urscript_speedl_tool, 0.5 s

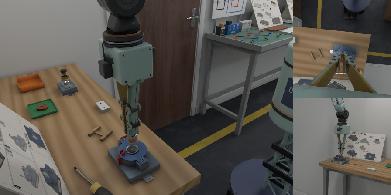R -52 371 500, 1 100 2, 52 1 -85, 7. Base. Camera 487, -1 49 87, 100 2 0

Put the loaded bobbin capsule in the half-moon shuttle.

speedl(in_tool([-0.010, 0.019, 0.021, -0.01, 0.00, -0.05]), a=5)
rq_move(255)
set_base([0.000, 0.000, 0.000])
